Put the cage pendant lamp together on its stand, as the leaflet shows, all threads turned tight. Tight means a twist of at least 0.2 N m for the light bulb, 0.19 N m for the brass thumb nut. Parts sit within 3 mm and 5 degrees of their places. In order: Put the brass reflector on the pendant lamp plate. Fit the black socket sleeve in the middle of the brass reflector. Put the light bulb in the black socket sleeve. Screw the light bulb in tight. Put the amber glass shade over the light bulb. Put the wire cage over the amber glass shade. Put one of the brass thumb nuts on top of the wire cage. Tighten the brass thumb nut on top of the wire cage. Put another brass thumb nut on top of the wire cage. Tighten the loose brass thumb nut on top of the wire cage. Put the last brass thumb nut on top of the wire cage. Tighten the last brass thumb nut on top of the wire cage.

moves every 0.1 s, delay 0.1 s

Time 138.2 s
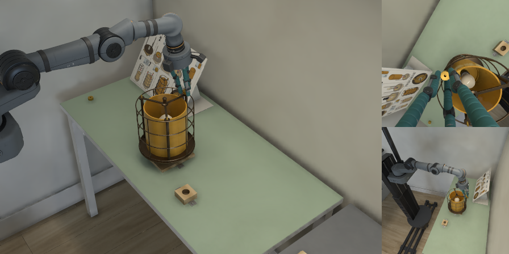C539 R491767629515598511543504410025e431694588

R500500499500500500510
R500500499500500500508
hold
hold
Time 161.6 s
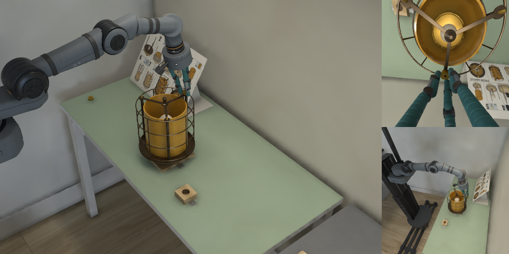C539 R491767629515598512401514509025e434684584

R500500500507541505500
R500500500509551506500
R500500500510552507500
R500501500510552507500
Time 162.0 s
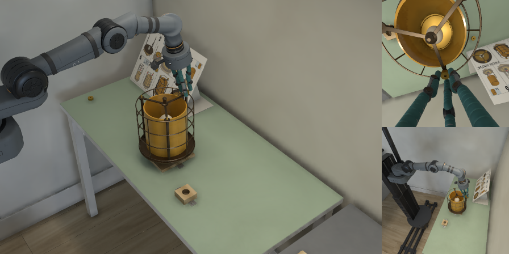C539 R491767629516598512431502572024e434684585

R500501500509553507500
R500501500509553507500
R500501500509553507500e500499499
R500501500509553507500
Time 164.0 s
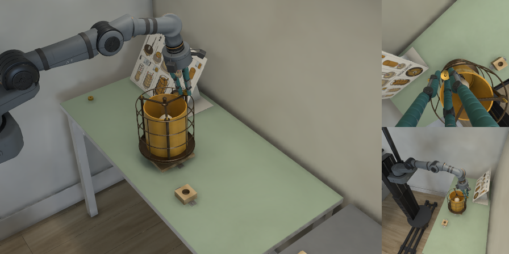C539 R491767629515598512565499424025e430688589

hold
R500500499500500500510
R500500499500500500508
hold
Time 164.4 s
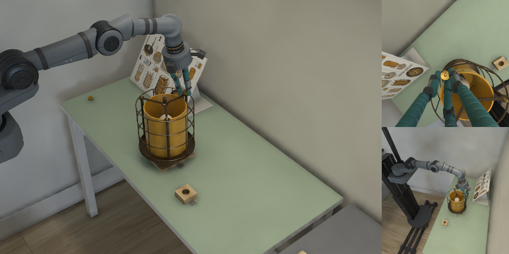C539 R491767628515598512565499424032e430688588

hold
R501500501499496499500
R501499501496477497500
R500499500493457495500
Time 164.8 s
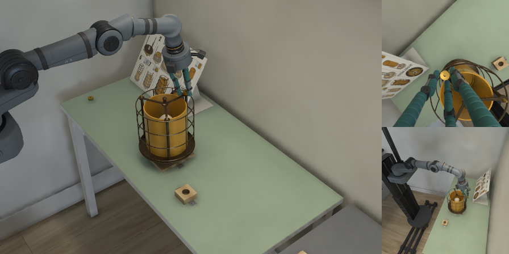C539 R491767629516598512575496434033e430687588

R500499500491447493500
R500500500491446493500
R500500501491446493500
R500500500491445493500
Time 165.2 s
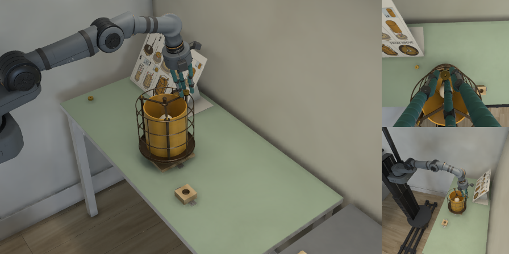C539 R491767629516598512598483509033e431684587

R500499500491445493500
R500500500491446493500
R500501500491445493500
R501501500492449494485
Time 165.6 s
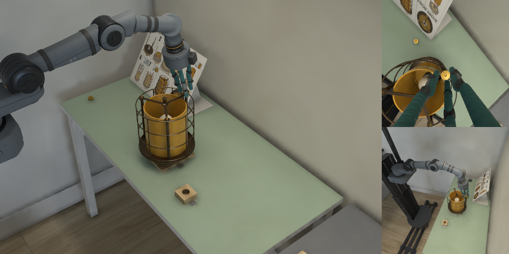C539 R491767629516598512557481580033e433682586

R500501500495469497500
R500501500498489499500
R500500500
hold
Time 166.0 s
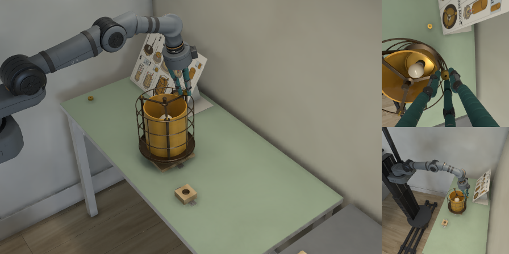C539 R491767629515598512532484593025e433683586

hold
R500500500501503500500
R500500500503519502490
R500500500506538505500
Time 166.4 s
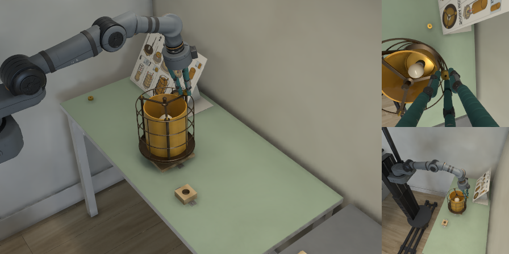C539 R491767629516598512537483592025e433683586

R500500500508547506500
R501500500509549506500
R500500499509549506500
R500500500508548506500
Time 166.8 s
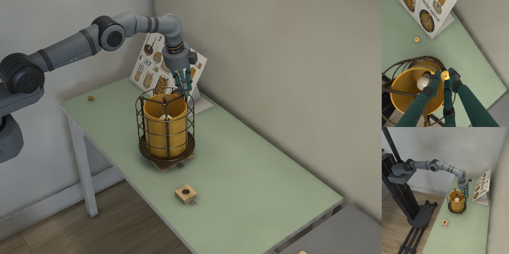C539 R491767629516598512590481539025e432683587

R500500500508549507500
R500501500508549507500
R500501500508547506500
R500501500508547506500
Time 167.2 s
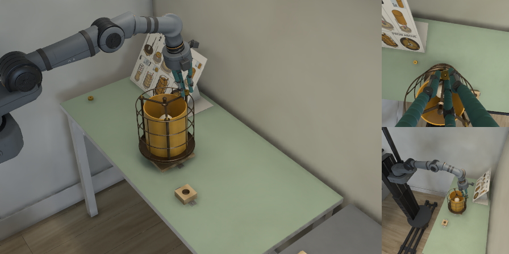C539 R491767629515598512597488478026e431685588

R500501500507541505500
R500501500505531504500
R500501500504523503500
R500501500502516502500
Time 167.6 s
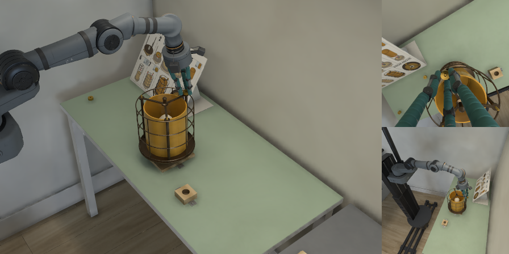C539 R491767629515598512572497431026e430687588

R500501500501508501500
hold
hold
R500501499500500500510
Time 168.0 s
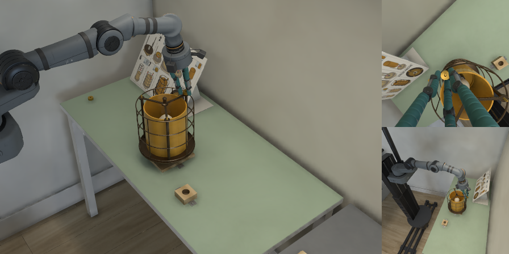C539 R491767629516598512564499424025e430688588

R500501499500499500507
hold
hold
R501499501498489498500
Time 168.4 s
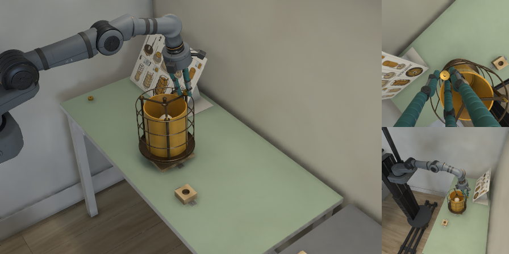C539 R491767628515598512565499424032e430688588

R500499501495470496500
R500499501493457494500
R501499501492453494500
R501499501492453494500
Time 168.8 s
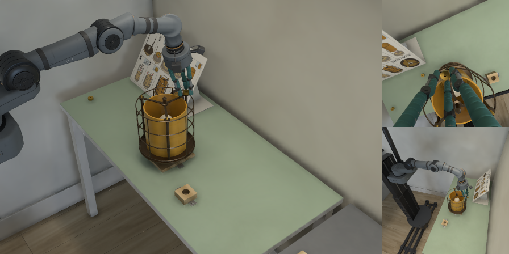C539 R491767629516598512595488471032e431685588

R501500500493453494500
R500500501493452494500
R500500501492452493500
R501500500492452493500
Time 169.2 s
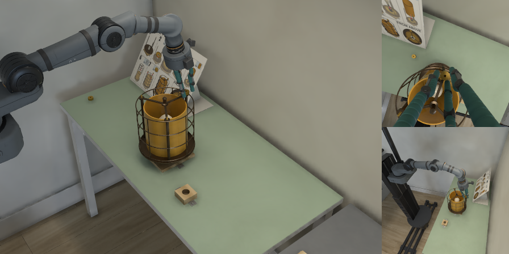C539 R491767629516598512592481533032e432683587

R501500500492453494500
R500502500494463495500
R500503500497482498500
R500502500
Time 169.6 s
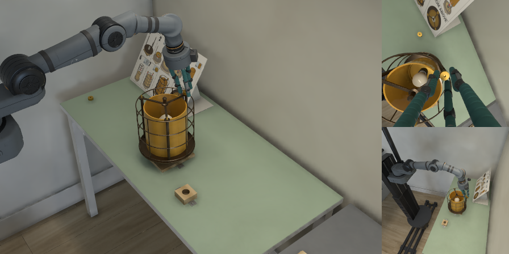C539 R492767629516598512556480581032e433683586

hold
hold
R500500500500500500485
hold
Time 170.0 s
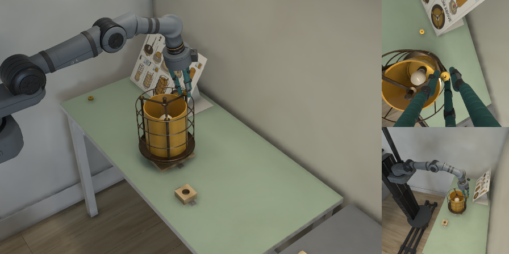C539 R492768629516598512555481581032e433684586

hold
hold
hold
hold
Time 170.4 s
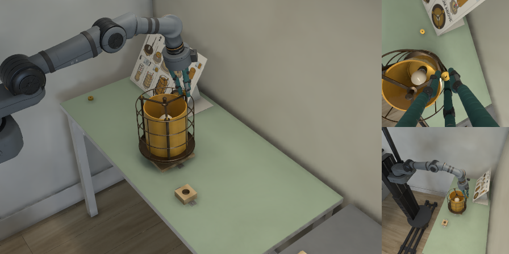C539 R491768629516598512555481581025e433684586

R502500501501502499500
R502500501502507500490
R502500501503513501500
R502500501503515502500
